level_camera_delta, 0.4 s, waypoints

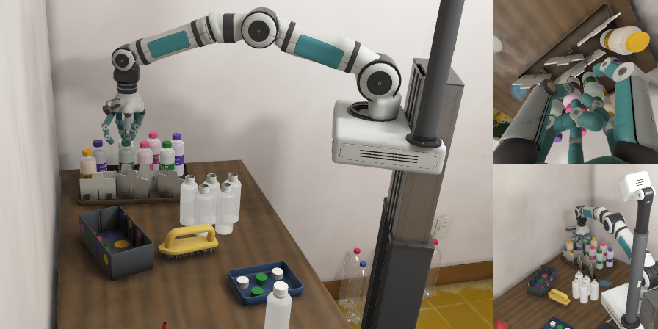R -327 662 1616, 0 100 0, -19 0 98, 16, tips 0 -16 147, 51 -16 147, 9 13 147, -9 13 147, 20 7 93. Base. Camera 854, 3 41 91, 100 -6 0

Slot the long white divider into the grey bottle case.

R490518501t500500500i499500500m500500500r500500500l500500500 B500500500
